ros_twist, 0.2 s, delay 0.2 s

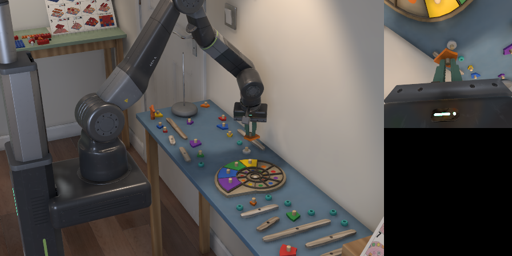R 605 66 92, 20 30 -93, -84 55 0, 11. Base. Camera -278 -1510 981, 35 83 -44, 92 -39 -2

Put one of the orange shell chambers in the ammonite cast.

twist: {linear: {x: -0.013, y: -0.180, z: -0.057}, angular: {x: 0.03, y: 0.00, z: 0.28}}
gripper: {position: 0.000}
cmd_vel: {linear: {x: 0.000, y: 0.000}, angular: {z: 0.00}}
